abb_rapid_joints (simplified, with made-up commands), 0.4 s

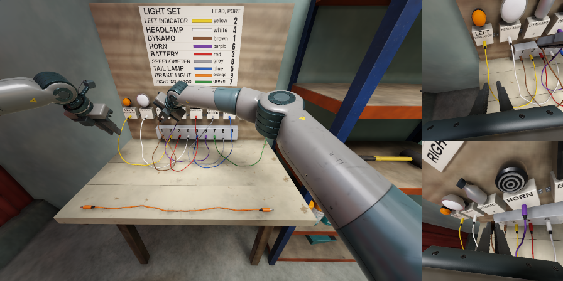R joints 106 -5 -98 58 -94 41 -94, 823 251 173, 58 54 -61, -1 -75 -67, 10. L joints 127 61 -117 99 -93 65 -142, 712 431 158, 57 -1 -82, -2 -100 0, 22. Torso joints 519. Base. Camera 146 2 448, 86 -1 -51, -1 -100 0
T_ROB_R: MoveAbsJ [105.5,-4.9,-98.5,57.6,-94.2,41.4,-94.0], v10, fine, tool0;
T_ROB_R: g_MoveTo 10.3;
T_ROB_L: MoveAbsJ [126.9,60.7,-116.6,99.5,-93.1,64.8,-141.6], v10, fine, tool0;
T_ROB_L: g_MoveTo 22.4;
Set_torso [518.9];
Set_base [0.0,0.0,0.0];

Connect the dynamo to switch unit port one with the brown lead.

T_ROB_R: MoveAbsJ [104.3,-6.3,-97.2,52.5,-91.9,41.8,-99.2], v60, fine, tool0;
T_ROB_R: g_MoveTo 0.0;
